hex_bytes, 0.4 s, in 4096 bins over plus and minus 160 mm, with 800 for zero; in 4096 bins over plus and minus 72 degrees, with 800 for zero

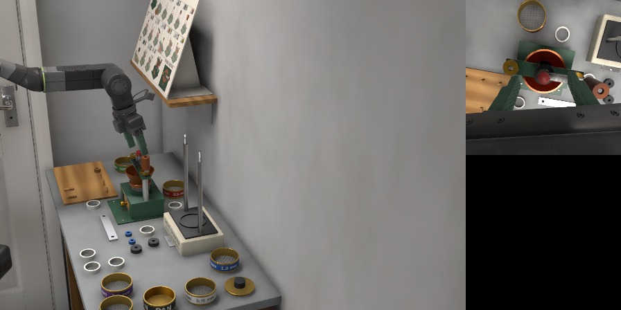R -276 773 1732, 21 97 14, 61 -2 -79, 70. Base. Camera 989, 1 42 91, 100 -2 0

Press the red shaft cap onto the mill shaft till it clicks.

5987F74C98087138555DB800800800
